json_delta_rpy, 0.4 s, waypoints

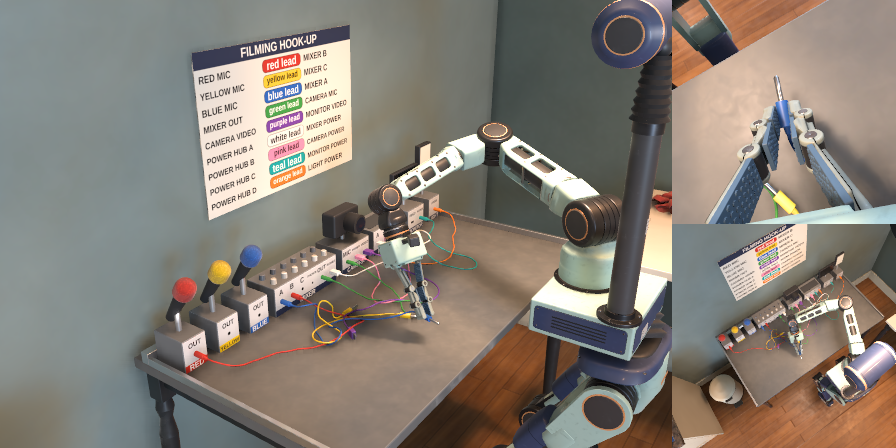R 342 211 78, -49 14 -86, 26 97 1, 12. Base. Camera -370 1453 899, 57 -73 -39, -79 -61 -3

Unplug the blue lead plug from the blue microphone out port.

{"arm": {"position": {"x": -0.7, "y": -0.5, "z": -2.1}, "rotation": {"roll": 0.1, "pitch": -0.1, "yaw": 0.1}, "grip": 0.00}, "base": {"forward": 0.0, "left": -0.3, "turn_left": 0.0}}
